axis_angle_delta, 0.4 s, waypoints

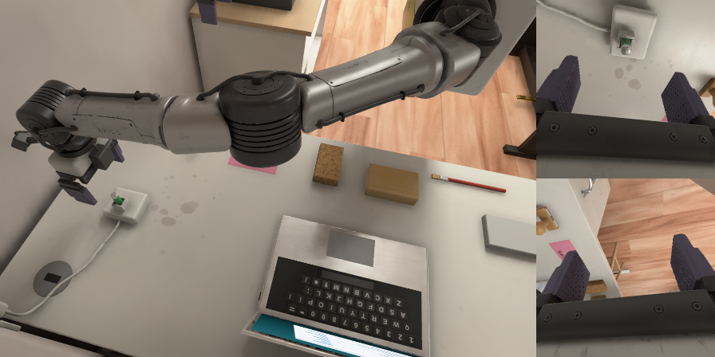R 545 51 251, 0 0 -100, 0 -100 0, 94. L 625 529 150, 1 0 -100, 0 -100 0, 94. Base. Camera 221 797 691, 13 -54 -83, -96 -26 2

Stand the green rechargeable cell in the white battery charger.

right position: 0.0 0.0 0.0
left position: 0.0 0.0 0.3; rotation: -0.78 0.60 0.17 0.2
base: 0.0 0.0 0.0
